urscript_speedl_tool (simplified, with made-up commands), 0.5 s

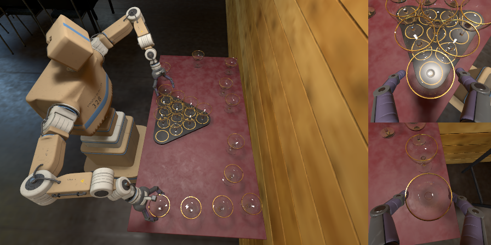R -109 885 143, 52 85 -11, -20 0 -98, 84, tips 0 -53 146, 0 48 146. L -119 899 846, 32 85 -43, -80 0 -60, 107, tips 0 64 146, 0 -60 147. Base. Camera 1009, 0 84 55, 100 0 0

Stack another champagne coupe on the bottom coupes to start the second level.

right: speedl(in_tool([0.008, -0.153, -0.095, 0.22, 0.01, -0.36]), a=5)
right: rq_move(115)
right: set_thumb([0.000, 0.000, 0.000])
right: set_index([0.000, 0.000, 0.000])
left: speedl(in_tool([-0.040, -0.068, -0.108, 0.07, 0.01, -0.13]), a=5)
left: rq_move(36)
left: set_thumb([0.000, -0.002, 0.000])
left: set_index([0.000, 0.000, 0.000])
set_base([0.000, 0.000, 0.000])
